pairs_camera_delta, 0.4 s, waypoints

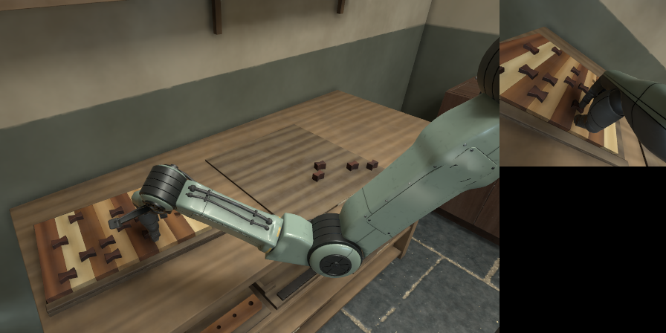R -246 161 806, -4 79 61, -51 -54 67, 8, tips 19 37 149, 21 76 150, 8 52 89, -13 48 80. Base. Camera 649, 0 -83 -56

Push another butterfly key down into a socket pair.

position x=+0 y=+3 z=+2 rotation rx=-0.1 ry=+0.1 rz=-0.1 grip=+1 thumb thumb_x=+0 thumb_y=-1 thumb_z=+0 index index_x=+0 index_y=+0 index_z=+0 middle middle_x=+0 middle_y=-1 middle_z=+0 ring ring_x=+0 ring_y=+0 ring_z=-1 | base forward=+0 left=+0 turn_left=+0.0
